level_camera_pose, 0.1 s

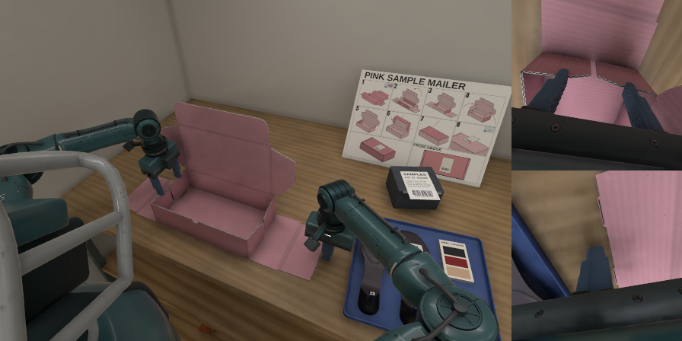R 138 681 463, 0 100 -1, -89 0 46, 0. L -300 609 688, 2 100 3, 46 -4 88, 71. Base. Camera 695, -4 64 76, 100 6 0
R535670366500600499411500546000 L425652422502600503546496588071 B500500500

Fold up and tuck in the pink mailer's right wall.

R535671366500600499411500546000 L424655422502600503546497588072
